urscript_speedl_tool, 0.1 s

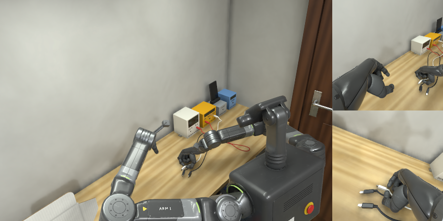R 23 1015 1103, -25 93 -28, -74 0 67, 3, tips 18 34 106, 18 60 108, 7 43 74, -10 40 66, -21 39 59. L -111 781 978, 28 92 27, 52 9 -85, 14, tips 15 -27 124, 16 -68 126, 7 -43 74, -10 -40 66, -21 -39 60. Base. Camera 1012, -4 52 86, 100 7 0

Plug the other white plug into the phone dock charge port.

speedl(in_tool([0.000, 0.000, 0.000, 0.00, 0.00, 0.00]), a=5) # right
rq_move(255) # right
set_thumb([0.000, 0.000, 0.000]) # right
set_index([0.010, -0.015, 0.000]) # right
set_middle([0.000, 0.000, 0.000]) # right
set_ring([0.000, 0.000, 0.000]) # right
set_little([0.000, 0.000, 0.000]) # right
speedl(in_tool([0.000, 0.000, 0.000, 0.00, 0.00, 0.00]), a=5) # left
rq_move(218) # left
set_thumb([0.000, 0.000, 0.000]) # left
set_index([0.000, 0.000, 0.000]) # left
set_middle([0.000, 0.000, 0.000]) # left
set_ring([0.000, 0.000, 0.000]) # left
set_little([0.000, 0.000, 0.000]) # left
set_base([0.000, 0.000, 0.00])
